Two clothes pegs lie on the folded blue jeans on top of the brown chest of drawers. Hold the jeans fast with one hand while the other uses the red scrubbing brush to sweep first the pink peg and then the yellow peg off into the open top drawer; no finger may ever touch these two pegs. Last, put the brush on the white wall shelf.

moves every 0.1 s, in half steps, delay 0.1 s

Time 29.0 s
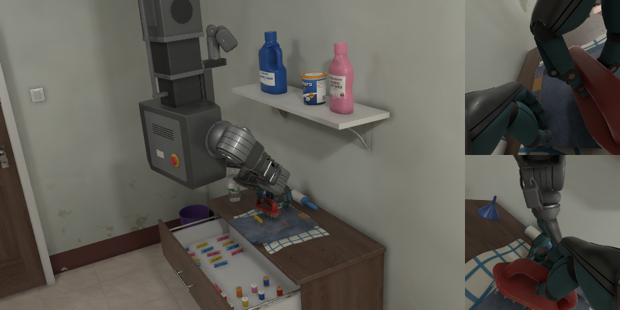C520 R520749762511599510580485558003t515535624i522555627m504550623r488550621e525676661 L540762778499600501424498565016t515469624i521438626m504437625r488437622e454676757

R493510493
R481508485 Li500493501
R467504476e495520483
R448502463e488532472
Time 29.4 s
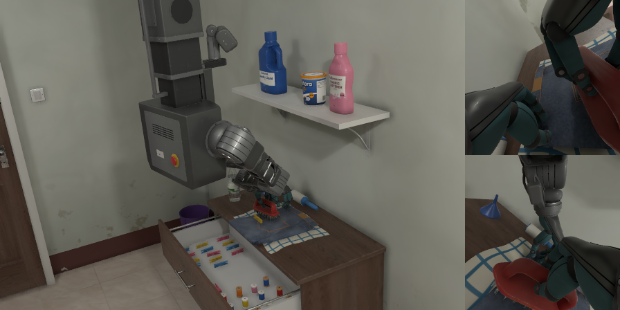C520 R518751761511599510580485558003t515535624i522555627m504550623r488550621e525677660 L540762778499600501424498565016t515469624i521438625m504437625r488437622e454677757

R436500453t502515496i498485494r500497498
R431500450
R431502448500498500500
R429502448498496500500r501499500e477534466
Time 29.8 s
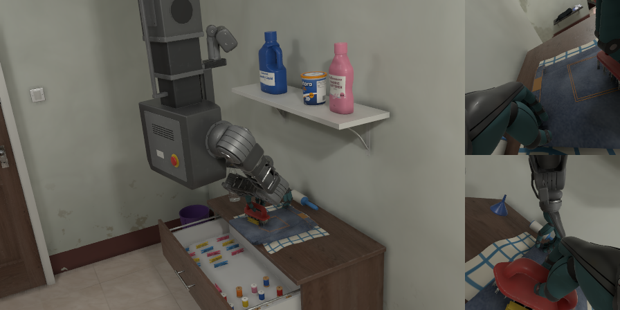C520 R505751752511599510580485558003t514534624i521554626m504550623r487549620e523683654 L540762778499600501424498565016t515469624i521438625m504437625r488437622e453677757

R433500450498496500500e475532464
R441500456500496500500e473530466
R450500463500496500500e476526470 Lm500501500
R459502469500496500500e481520475
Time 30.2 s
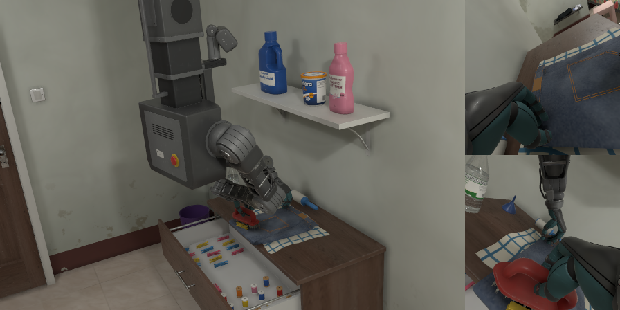C520 R492751743510599511578485561003t514534624i521554626m504550623r488550621e518689647 L540762778499600501424498565016t515469624i521437625m504437625r488437622e454676757

R466500474500496500500e488512482 Li500494502
R476500480500496498500e489510486
R479500484e487510486 Lm500499500
R488500490e490508492
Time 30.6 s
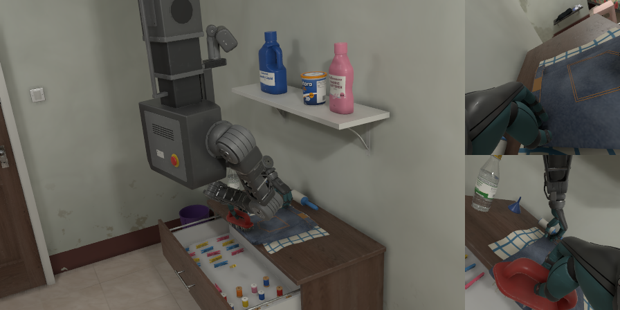C520 R486751738511599511576485563003t514534624i521554626m504550623r488550621e515692643 L540762778499600501424498565016t515469624i521438625m504438625r488437622e454677757

hold
hold
hold
Li501493502
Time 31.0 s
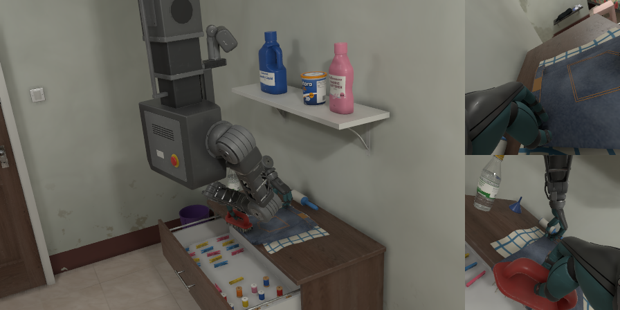C520 R485751737511599511576485563003t514534624i521554626m504550623r488550621e514693642 L540762778499600501424498565016t515469624i521438626m504437625r488437622e453677757

hold
hold
R517482495498494502500 L493502497
R537460493496488503500 L493490497i500494501
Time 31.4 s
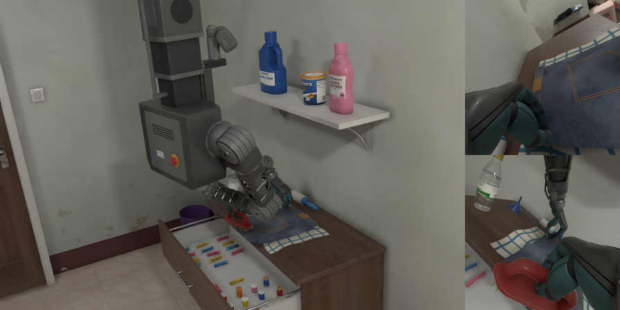C520 R485751737511599511576485563003t514534624i521554626m504550623r488550621e514693642 L540762778499600501424498565016t515469624i521438626m504437625r488437622e453677757

R562436492496484503500 L493476497i500496500
R570418495497482505500e581474474 L496464503i500503499
R569406501497480505500e582466480 L492460510i500505499
R564400506496480503500e573462488 L492464510
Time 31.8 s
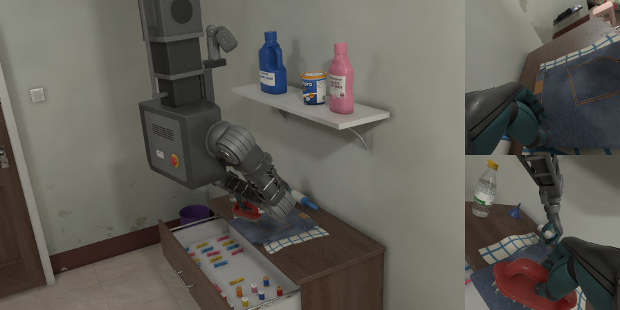C520 R497737735507599509569489572003t514534624i521554626m504550623r488550621e526691637 L538757778498600502424497565018t515469624i521434626m504437625r488437622e449678759

R555396510498480500500e560462497 L487468509
R547394513498482500500e554462504 L486472511t500506500i500495499m500494500r500494500
R540390519500484500500e545462514 L488474510t500513500i500488499m500487500r500489500
R535390522500484500500e538460519 L486476513m500489500r500489500
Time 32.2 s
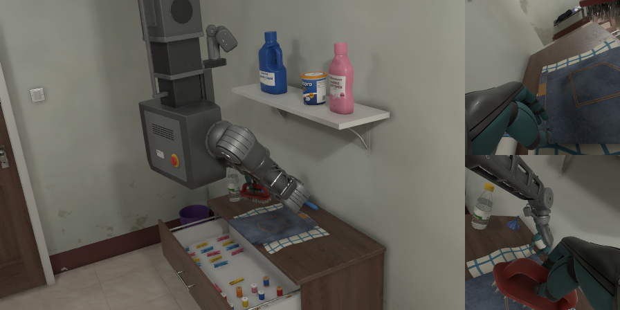C520 R508716737505600509558490581003t514534624i521554626m504550623r488550621e540683636 L536750780498600502424497565023t515472624i521434625m504434625r488433622e443677762

R527388523502486500500e532458527 L488480510
R521386523502488498500t503516495e526458532 L486484511
R513386524504488497500e519458537 L488486510
R507386525504488497500e516456540 L488486510
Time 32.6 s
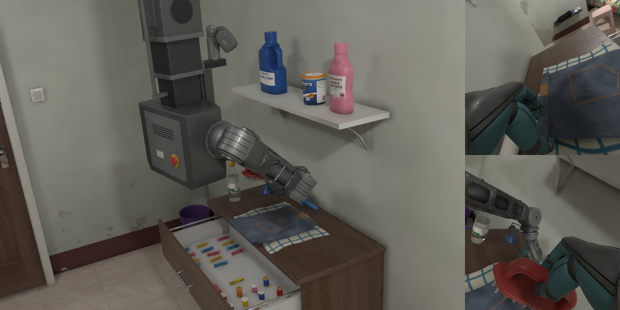C520 R513693742505599510550489586003t515535624i521554626m504550623r488550621e547675641 L533746783498600502424497565042t515482624i521425625m504425625r487424622e440677765

R503386526506490497500e512454542 L490488510
R501384526506490497500e509452545 L491492508
R497386525506492497500e505450546 L489492508
R492386524506492497500e503444548 L491492508
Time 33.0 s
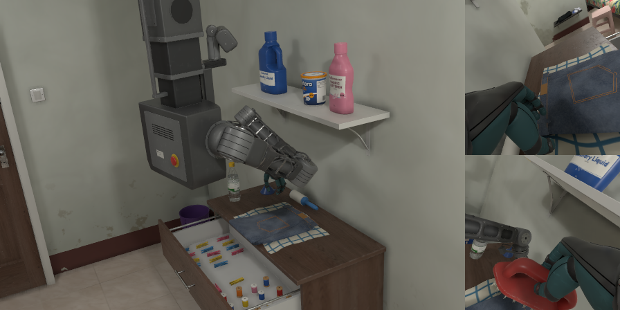C520 R514669748506599514543485589002t515535624i521554626m504550623r488550621e549665650 L531744785498600502424497565042t515482624i521425625m504425625r487424622e437676766

R488386523508494498500e516418544 L493494505
R488384523508494498500e531388537 L495496505
R490384520507496497500e532374529 L495496505
R489384518507498497500e521380523 L495498505
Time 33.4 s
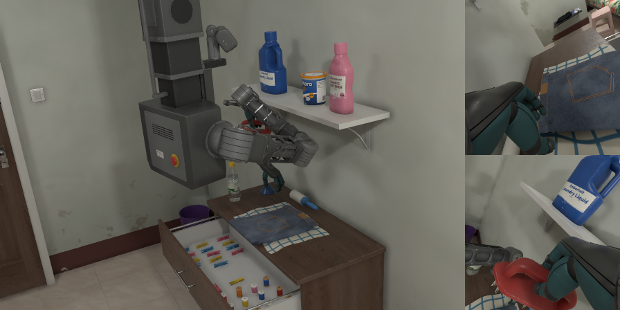C520 R512646752507598519539480590002t515535624i521554626m504550623r488550621e552649659 L530743786498600502424497565042t515482624i521425625m504425625r487424622e436676767

R489384516507498497500e506390521 L494498503
R493384518508500498500e503394514 L496498503
R506386519508502498500e494400511
R522388520506506499500e491418508 L498498502
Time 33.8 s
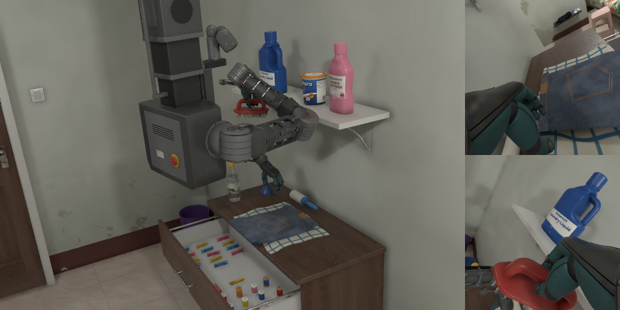C520 R510623756509597524538474589002t515535624i521554626m504550623r488550621e555625663 L529742786498600502424497565042t515482624i521425625m504425625r487424622e435675767

R549404523502510500500e489438506
R574426527498514500500e492452502 L500500502
R595460531494518503500e496472499
R606482533493518503500e498482498
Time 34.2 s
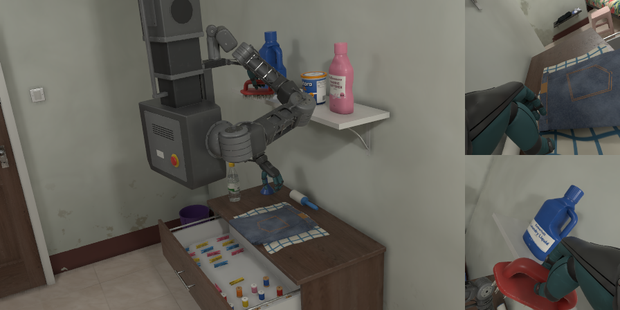C520 R522605761511597523545474586002t515535624i521554626m504550623r488550621e553611664 L529742787498600502424497565042t515482624i521425625m504425625r487424622e435675767

R613504535493516505500e500492500
R610514534493514505500e498494502
R595520531493512505500
R578518526493510503500e493486503
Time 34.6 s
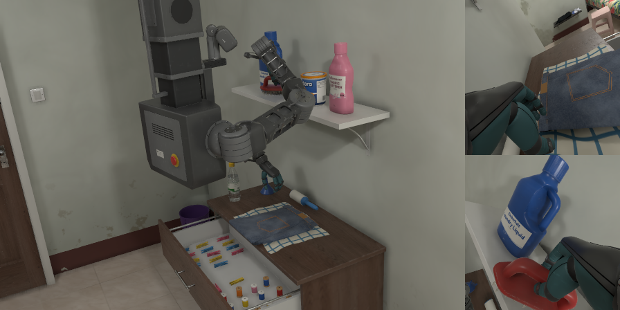C520 R544606768509598516555482582002t515535624i521554626m504550623r488550621e552608664 L529742787498600502424497565042t515482624i521425625m504425625r487424622e435675767

R557514520494508501500e494478499
R539510513498506500500e498482498
R520512506
R507516503
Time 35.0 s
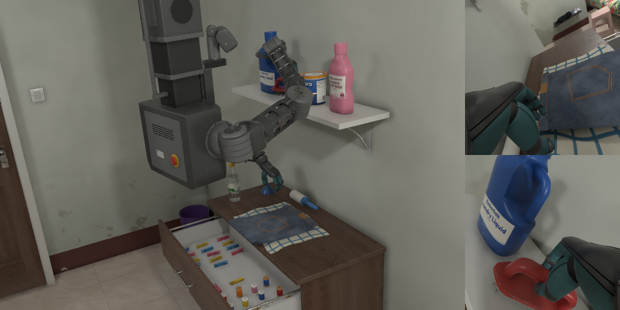C520 R555609771508599513559485579002t515535624i521554626m504550623r488550621e551605665 L529742787498600502424497565042t515482624i521425625m504425625r487424622e435675767

R500516502500500500500
R500510500
R500504500
hold
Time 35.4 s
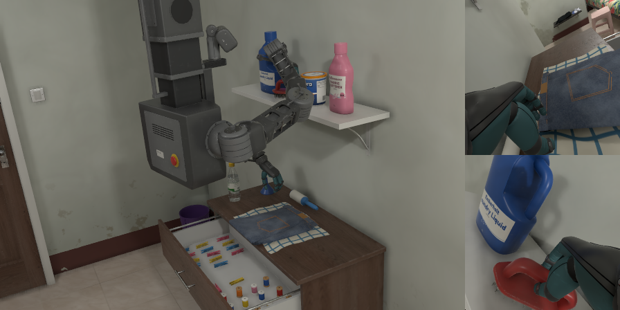C520 R555611772508599513559485579002t515535624i521554626m504550623r488550621e552607665 L529742787498600502424497565042t515482624i521425625m504425625r487424622e435675767

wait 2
R500502500t501508498i500493498r500499500
R500504500t499500500i500499500r500499500
Rt500498500i500502500m500502500r500502500
Rt500497499i499503499m500505500r500505500
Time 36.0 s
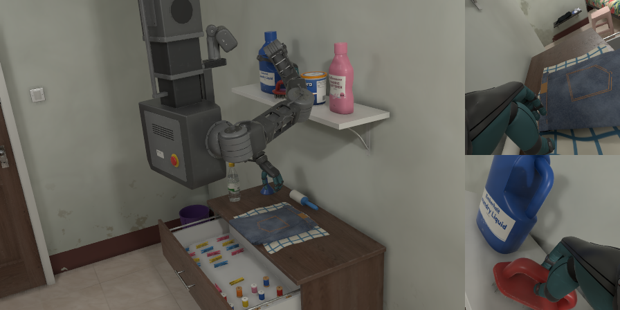C520 R555612772508599513559485579005t515533624i521556627m504550623r488551622e552607664 L529742787498600502424497565042t515482624i521425625m504425625r487424622e435675767

Rt501491499i500513499m500513501r499519502
Rt501484500i500519499m500519502r500519500
Rt500490501i500514500m500516502r500512499
Rt500497500r500507499
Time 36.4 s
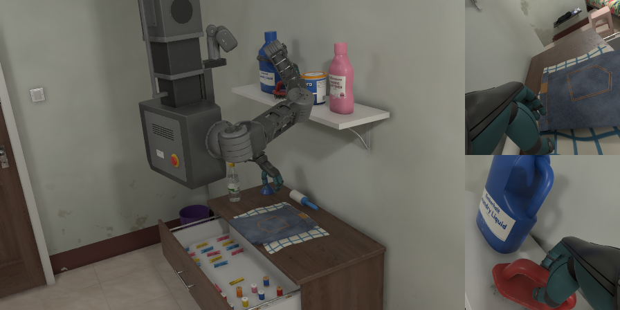C520 R555612772508599513559485579027t515524624i521568626m504564624r487567623e552607664 L529742787498600502424497565042t515482624i521425625m504425625r487424622e435675767

Rt500501500i500501500
Ri500499500
Rm500501500
R500498500t500495500i500505500m500506500r500506500
R498484498t500494500m500507500
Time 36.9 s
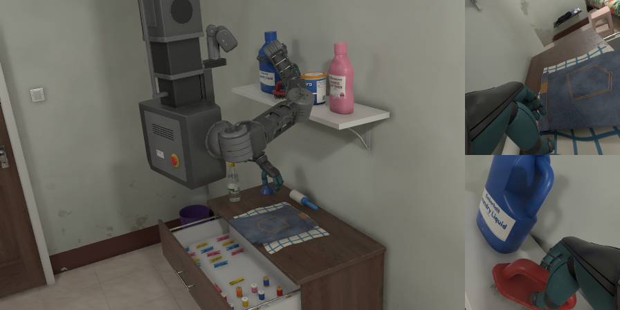C520 R555612772508599513559485579038t515520624i521573626m504573625r487574622e552607664 L529742787498600502424497565042t515482624i521425625m504425625r487424622e435675767

R495468497
R492450491e490464500
R485438487e489448494
R467438478e492450489
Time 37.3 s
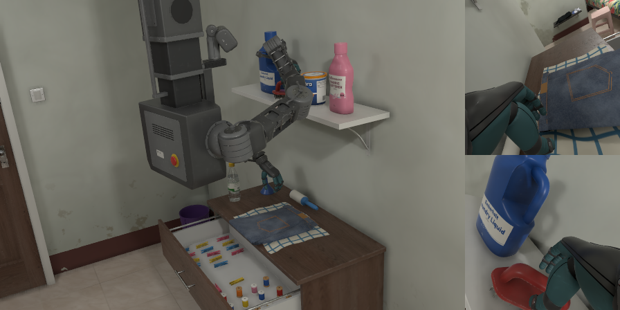C520 R554606771508599513559485579050t515515624i521579626m504579625r487579622e551604665 L529742787498600502424497565042t515482624i521425625m504425625r487424622e435675767

R450446471e494462491
R434464466
R430478464
R435490468
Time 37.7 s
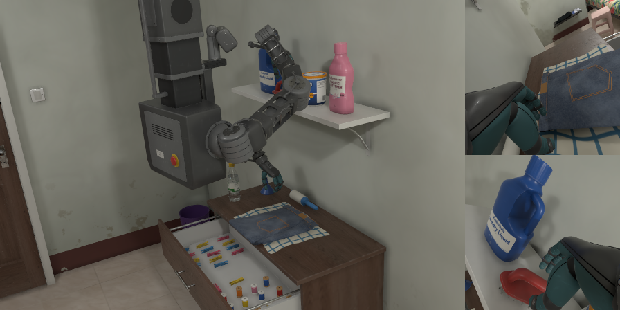C520 R545596765508599513559485579050t515515624i521579626m504580625r487579622e550596663 L529742787498600502424497565042t515482624i521425625m504425625r487424622e435675767

R448496475
R471498485
R489500496
R498500500
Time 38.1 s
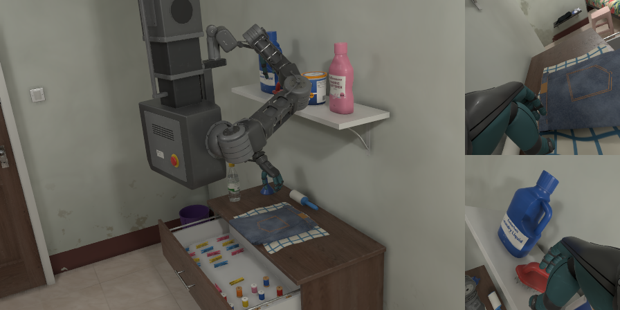C520 R535594760508599513559485579050t515515624i521579626m504580625r487579622e550595662 L529742787498600502424497565042t515482624i521425625m504425625r487424622e435675767

hold
hold
hold
hold
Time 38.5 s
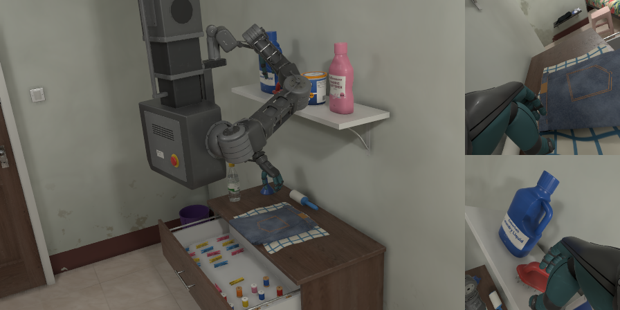C520 R534594760508599513559485579050t515515624i521579626m504580625r487579622e550595662 L529742787498600502424497565042t515482624i521425625m504425625r487424622e435675767

hold
hold
hold
hold
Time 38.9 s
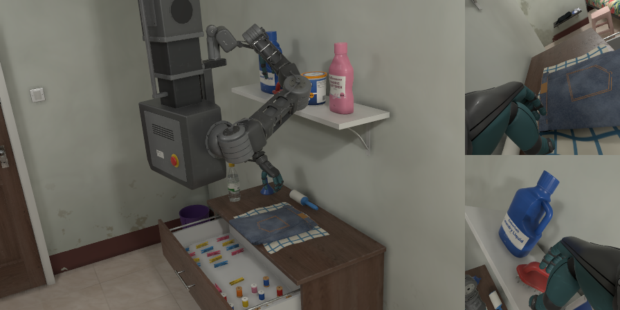C520 R534594760508599513559485579050t515515624i521579626m504580625r487579622e550595662 L529742787498600502424497565042t515482624i521425625m504425625r487424622e435675767

done
